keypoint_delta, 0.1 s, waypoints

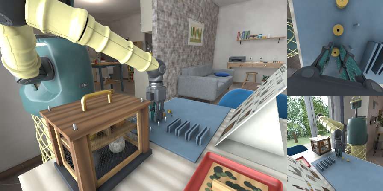R 53 295 612, 0 100 -1, 62 -1 -79, 21. Base. Camera 328, -1 29 96, 100 3 0

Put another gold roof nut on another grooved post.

R499499500507500493495500507 B500500500
